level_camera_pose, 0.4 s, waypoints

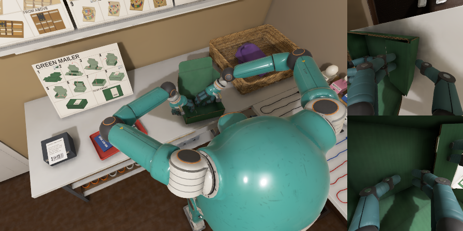R 171 911 700, -50 85 -14, -82 -52 -24, 23, tips 0 -18 143, 12 21 146, -12 22 146. L 78 876 623, 39 91 16, -87 42 -25, 41, tips 0 31 145, 12 -28 147, -12 -27 146. Base. Camera 936, 1 83 56, 100 -2 0
R543728425450585486418448476023t500500500i500500500m500500500 L519719406539591516413542475041t500500500i500500500m500500500 B500500500

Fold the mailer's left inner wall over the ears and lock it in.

R544732425451586486417449475058t500466506i500501500 L519722406510598516405514473034t500495499i500503500m500501500 B500500499
